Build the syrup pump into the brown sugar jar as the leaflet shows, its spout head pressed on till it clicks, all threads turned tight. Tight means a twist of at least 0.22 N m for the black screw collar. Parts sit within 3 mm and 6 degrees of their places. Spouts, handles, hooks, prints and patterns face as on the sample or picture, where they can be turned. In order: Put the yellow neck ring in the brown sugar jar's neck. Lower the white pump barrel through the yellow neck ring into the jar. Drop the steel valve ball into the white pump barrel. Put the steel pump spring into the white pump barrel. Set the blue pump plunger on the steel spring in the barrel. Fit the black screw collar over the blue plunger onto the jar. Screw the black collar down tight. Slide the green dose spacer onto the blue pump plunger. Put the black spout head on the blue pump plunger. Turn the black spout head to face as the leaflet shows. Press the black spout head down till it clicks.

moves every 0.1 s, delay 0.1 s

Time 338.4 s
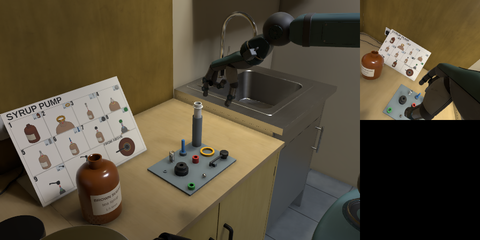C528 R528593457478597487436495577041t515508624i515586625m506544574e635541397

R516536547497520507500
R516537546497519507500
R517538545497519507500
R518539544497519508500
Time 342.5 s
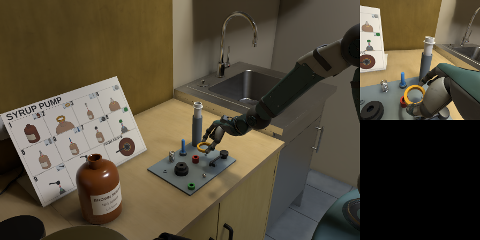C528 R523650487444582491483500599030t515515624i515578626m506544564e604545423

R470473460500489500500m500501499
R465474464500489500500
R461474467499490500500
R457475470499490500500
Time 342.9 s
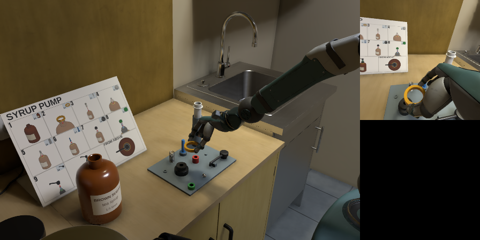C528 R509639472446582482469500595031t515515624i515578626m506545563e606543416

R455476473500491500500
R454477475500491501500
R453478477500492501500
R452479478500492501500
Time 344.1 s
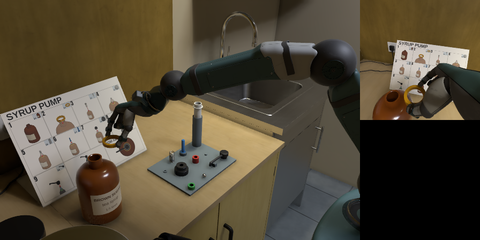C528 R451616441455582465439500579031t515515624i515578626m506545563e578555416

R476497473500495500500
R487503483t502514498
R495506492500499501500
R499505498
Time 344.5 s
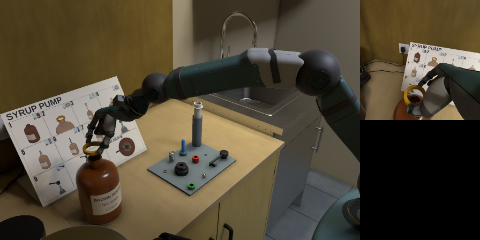C528 R445616433457582463435500576031t516515624i515578626m506545563e573558414

hold
hold
hold
R501504500
R502508500
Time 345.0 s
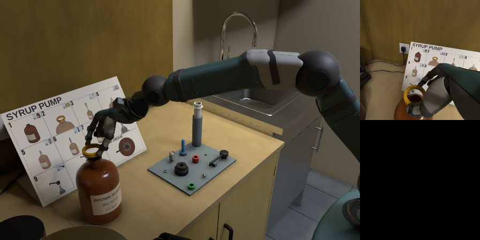C528 R445617433457582463435500576031t516515624i515578626m506545563e573558414

R502510500
R501509500
R501509500
R500507500
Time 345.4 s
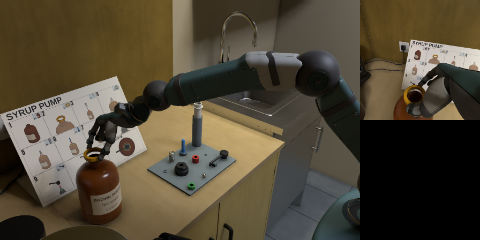C528 R445621433457582463435500576031t516515624i515578626m506545563e573559414

R500503500
hold
hold
R501506501
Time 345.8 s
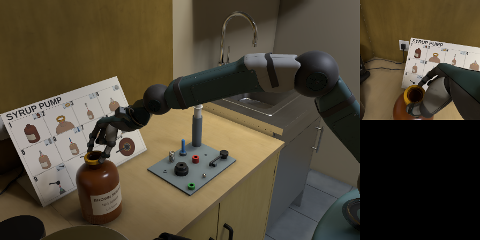C528 R445622433457582463435500576031t516515624i515578626m506545563e573559415

R501513501499501500500
R500515500
R500511500
R500506500
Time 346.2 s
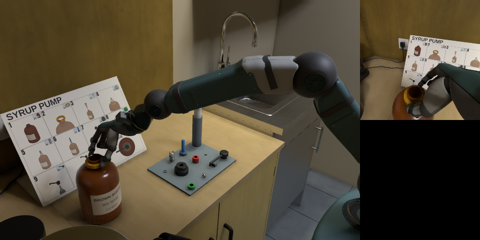C528 R445626433456582462435501576031t516515624i515578626m506545563e572560415

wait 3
Rt500507499i500493499
Rt499500500i500499500
R500499500t500498500i500502500
R501497500t500496500i500504500
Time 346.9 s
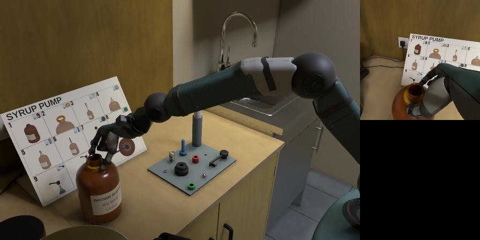C528 R445628433456582462435501576033t516514624i515579626m506545563e571560415

R502492501t500493500i500507500m500499503
R504486503t499505500i500496500m500499511
R506479506500501500500t499506500i500493500m500499511
R510474509500502500500t500502500i500497500
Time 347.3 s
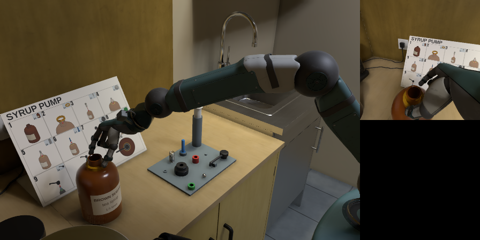C528 R447622434456582463436501577031t515514624i515578626m506543572e574558415

R519476516500503500500t501507499i501495499m500500501
R529481523500505500500t500504500i500495500m500500501
R537489530500507500500
R540496536500508500500i500499500
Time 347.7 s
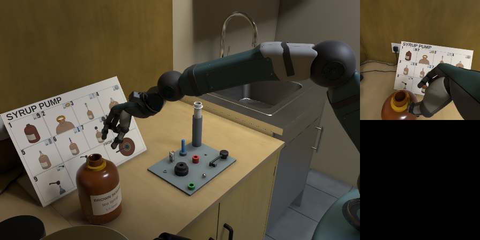C528 R458614443453581466441500581024t515519624i515573626m506543574e584552415

R540502538500508499500t501507499i501493499m500500498
R540506539500509499500t500502500i500497500m500500499
R539507540500510500500t500506499i500494499m500500498
R538506542500510500500t499498500i499504500m500500501
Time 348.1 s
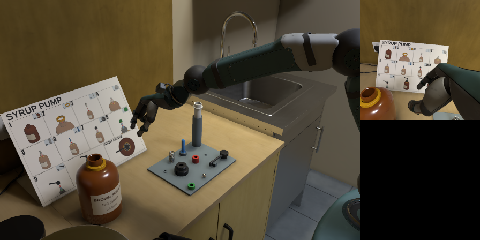C528 R475616459449581472452501588018t515523624i515569625m507543573e594547416

R538505543500510500500
R538503543500511501500
R539501543500511501500
R539500543500511501500
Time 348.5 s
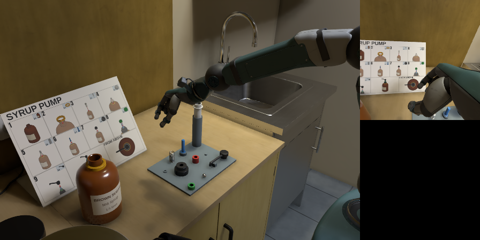C528 R491617476444580480467501594022t515521624i515573625m507543574e602545417

R539499543500511501500
R538498542500512501500
R539497542500512501500
R540497543500512501500
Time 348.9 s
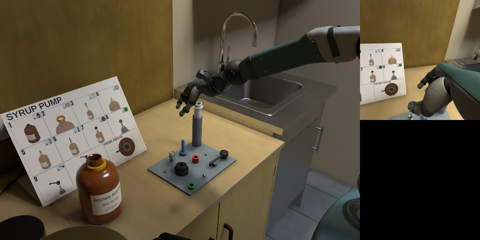C528 R504617492440579488481501598022t515521624i515573625m507543574e606544418

R540497542500512502500
R539497541500512502500
R537497539500511502500
R533497535500510501500
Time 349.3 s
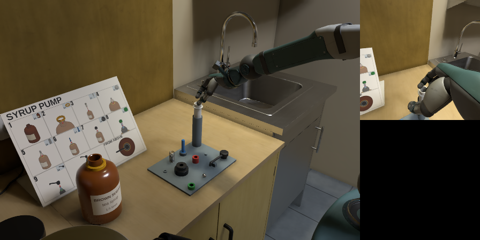C528 R522615510436577500500500600022t515521624i515573625m507543574e611543419

R523499526500507501500
R513502517501504500500
R503506509501501500500
R496508503
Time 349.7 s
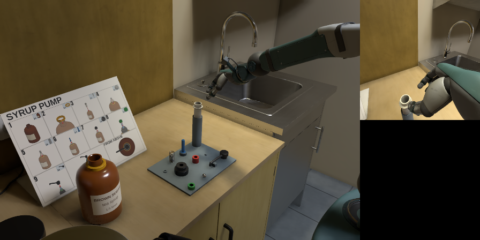C528 R528616518436577504507500600022t515521624i515573625m507543574e611543422

hold
R499502500
hold
hold
R495505500500499500500
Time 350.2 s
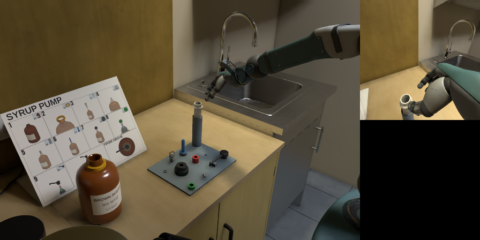C528 R527617518436577504507500600022t515521624i515573625m507543574e610544423

R490511500
R486516500500498500500
R485518500500498500500t500504500i500496500
R487515500500498500500
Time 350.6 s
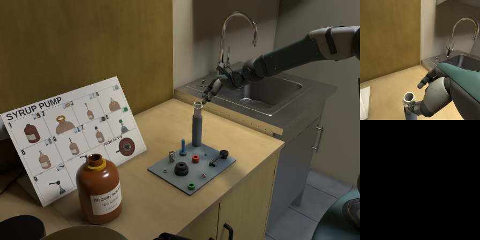C528 R523622518436577503504500600022t515521624i515573625m507543574e606546426

R491510500t500504500i500496500
R495504500500499500500t500503500i500496500
Rt500503500i500496500
R500501500t500503500i500496500
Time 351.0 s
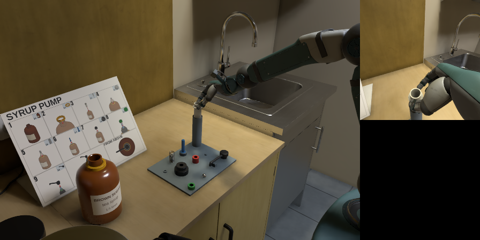C528 R520626519436577502503500600016t515525624i515569625m507543574e604547428

Rt500503500i500496500
Rt500499500i500499500
Rt500503499i500496499m500500499
R500499500t500507498i501493498m500500497
R500494500t501510498i502490497
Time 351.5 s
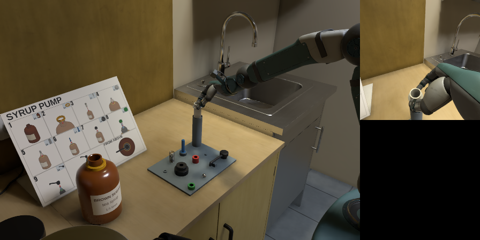C528 R520626518436577502502500600013t515527624i515565625m507543573e604547428

R500486500t501508499i501493498m500500497
R500472500t500504499i500496499m500500497
R500461500t500503500i500497500m500500497
R500454500m500500497
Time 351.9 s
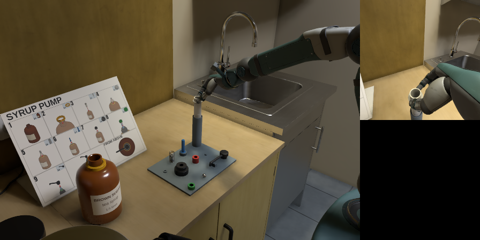C528 R520616518436577501503500600013t515527624i515565625m507543569e607545425

R500454500
R500454500t501506499i501495499
R499456500
R495462495500499500500
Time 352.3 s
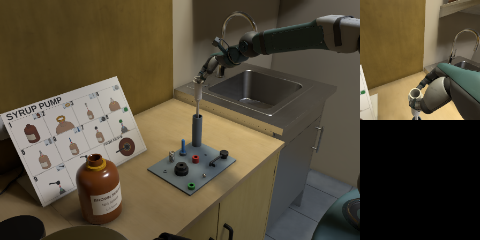C528 R520596519436577501503500600012t515527624i516565626m507543567e610543421

R490469488500497500500
R481474478500494500500
R473478468500492500500
R467483462500491500500i500494499m500501500
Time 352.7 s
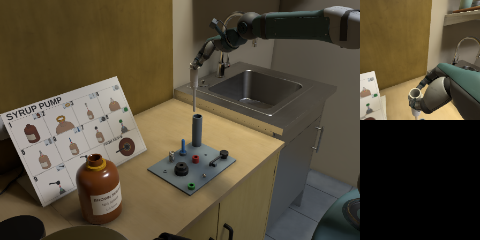C528 R512585510436577497495500600012t515527624i516565626m507543567e610543418

R465487459500490501500t501507498i501493498m500501499
R465490458500490501500t501508498i501492498m500501498
R465492457500490500500t501509498i501491498m500500497
R464493457500490500500t501510498i501490498m500500497
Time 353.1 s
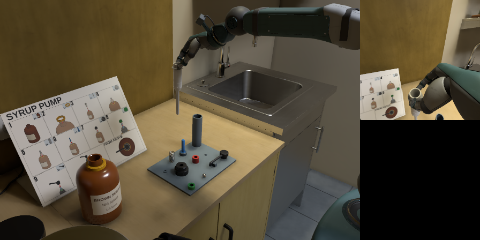C528 R498580493437577488481500598012t516527624i515565625m507544565e608543416

R463495457500490500500t501511497i502489497
R463496457500490500500i502489497m500501499
R464496457500490500500
R464495457499490501500
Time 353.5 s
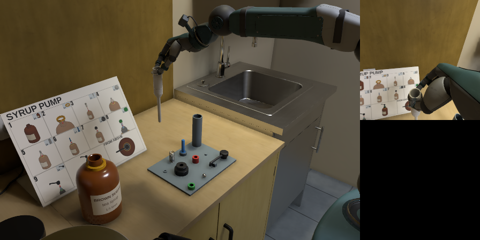C528 R483578475440577479466500594012t516528624i516564626m507545563e603544416

R463495457499491501500
R463494458500491501500
R463493458500491500500
R463494458500491500500
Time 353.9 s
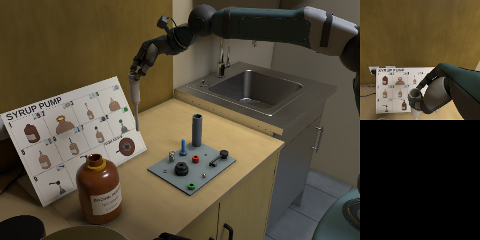C528 R469576460443577472456500590012t516528624i516564626m507545563e597546416

R463495458500491500500
R464496457500492501500
R465497458499492501500
R469501464500493501500
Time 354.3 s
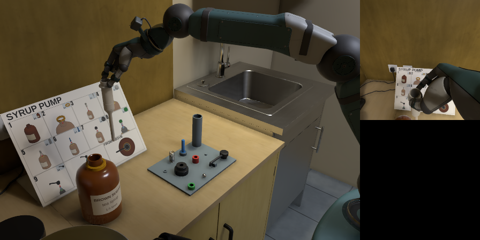C528 R452574441447577464444500583012t516528624i516564626m507545563e582552415

R475505471500495500500
R486507482500497500500
R494508492t501507499i501493498
R499505498500500501500i500494498
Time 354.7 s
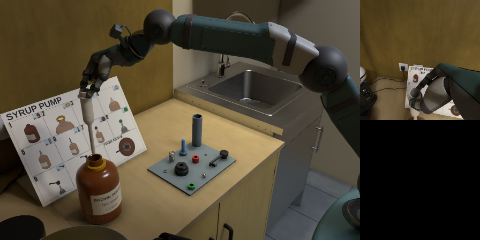C528 R445577433449577461439500579012t516527624i516565626m507545563e576556414

R500502499t501505499i500495498m500499501
Ri500495499m500499502
Rt500505499m500499503
R501500500
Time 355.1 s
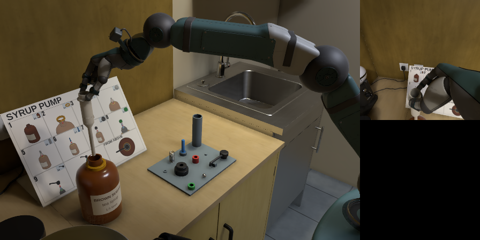C528 R445577433449577461439500579012t516527624i515565625m507544564e577556414

R501505501500500501500
R502512502
R502525502
R501536501
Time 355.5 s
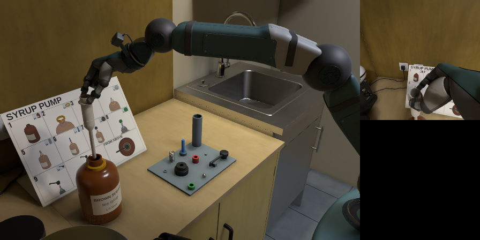C528 R445583433448576461439499580012t516527624i515565626m507544566e578555413

R500542500
R500542500
R500535500
R500526500
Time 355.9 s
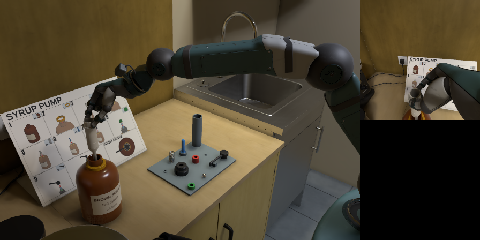C528 R445600433448576461439499579012t516527624i515565626m507544566e578555413

R501520500
R501519501
R500523501
R500529500
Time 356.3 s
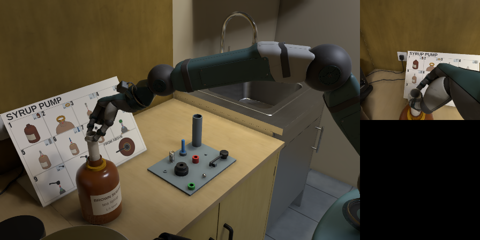C528 R445609433448576461439499579012t515527624i515565626m507544566e577555414

R500531500
R500528500
R500520500
R501512500
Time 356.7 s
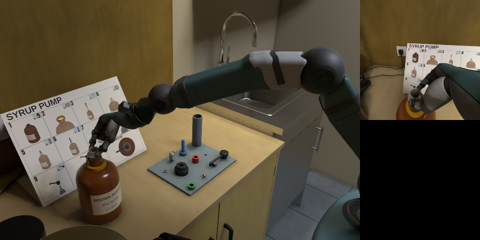C528 R445620433448576461439499579012t515527624i515565626m507544566e575557414

R501505500
hold
Rt500506498i501493498
Rt500507498i501492498
Rt500506499i501494499m500500499
R500500500t500502500i500498500m500500499
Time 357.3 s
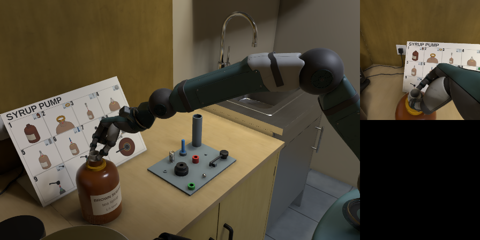C528 R445621433448576461439499579012t516527624i515565625m507544566e575557414

Rt500499500i500501500m500500501
R500500500t500497500i500504500m500500501
R500498500t500495500i500506500
R502493502t500493500i500508500m500500502
R505487504500501500500t500501500i500499500m499500508
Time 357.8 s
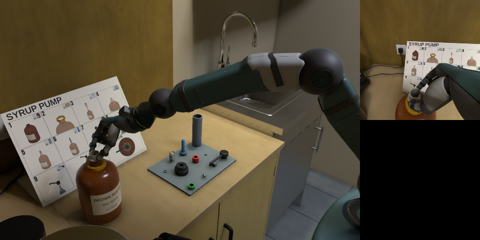C528 R445621433448576461439499579019t515523624i515570626m507544566e575557414

R510486506t500508499i500492499m499500507
R516489509500502500500t500506500i500495500m500500505
R527497515500503500500t500504499i500496499
R538507519501504499500t500498500i499500500m500500501
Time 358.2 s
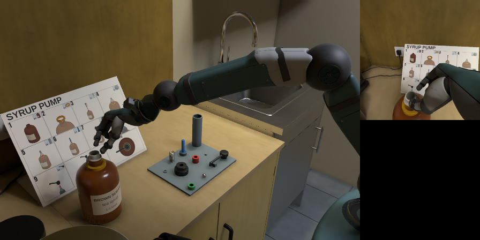C528 R451616436447576462441499581012t515527624i515566625m506543574e581553414

R544516519501504498500t499500500i500501500
R546521519501504498500i500501500
R546524519502504497500
R546525518502504497500
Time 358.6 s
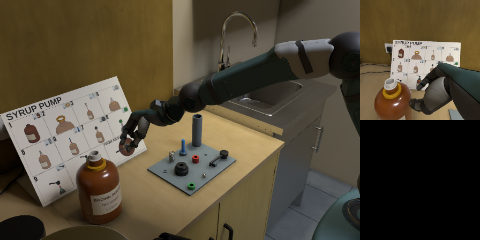C528 R469623444447578467446499584013t515527624i515566625m506543574e593547414

R545525518502504497500
R546524519502504496500
R546522520502504496500
R546521521502504495500
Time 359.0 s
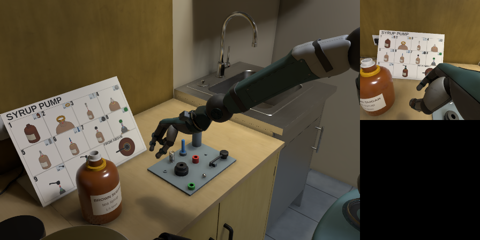C528 R489634451448581472451499587012t515527624i515566625m506543574e601544414

R546520521502505495500
R547520522502506495500
R547519523502506495500
R546519524502506495500
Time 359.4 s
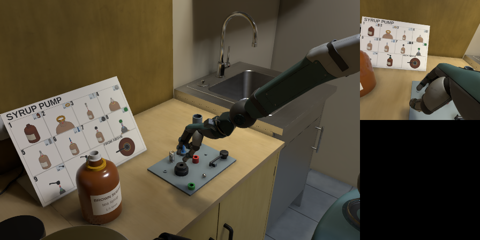C528 R506641459451584477457499590012t515527624i515566625m506543574e607543413

R544519524501507496500
R541520523501507496500
R530520518501505497500
R518519512501503498500
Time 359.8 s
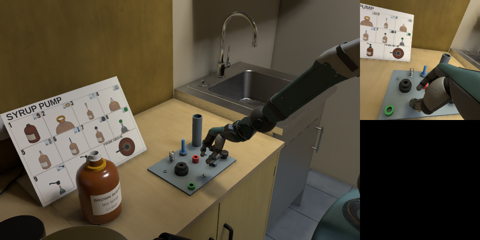C528 R525650468454587483466500594012t515527624i515566625m506543574e611542414

R506517506
R499514501500500499500
R497508500
hold
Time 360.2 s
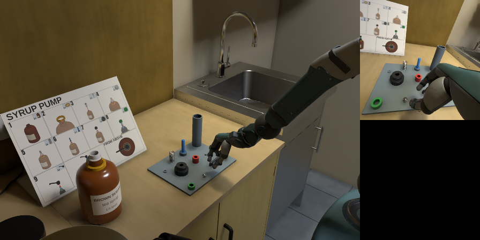C528 R529657470455588484468500595012t515527624i515566625m506543574e607543418

hold
hold
R497506499500499500500
R493512497500498500500
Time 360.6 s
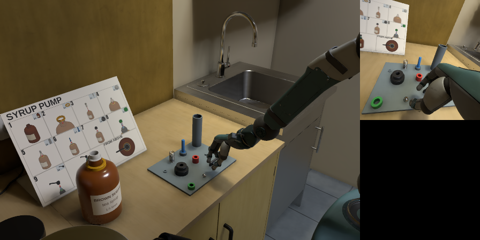C528 R528658470456588484467500594012t515527624i515566625m506543574e606544419

R490518496500498500500
R489520496500497500500t500504500i500496500
R491517497
R494512497t500504500i500496500
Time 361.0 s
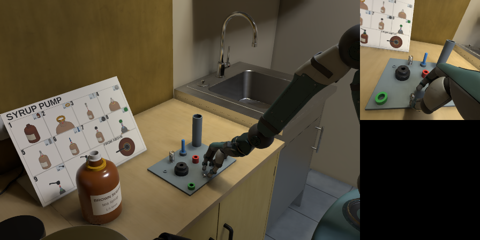C528 R524665469457588483464500593010t515529624i515564625m506543574e600546422

R497506498t500503500i500496500
Rt500503500i500496500
Rt500503500i500496500
Rt500504500i500495500
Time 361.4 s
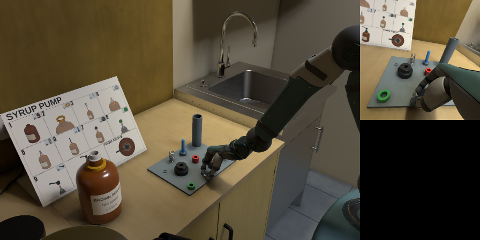C528 R523667468456588483464501593004t515532624i516559625m506543574e597548424

Ri500501500
Rt501503499i501497499
R500501501t501506498i501493498m500500498
R500495501t502510497i502489497m500500497
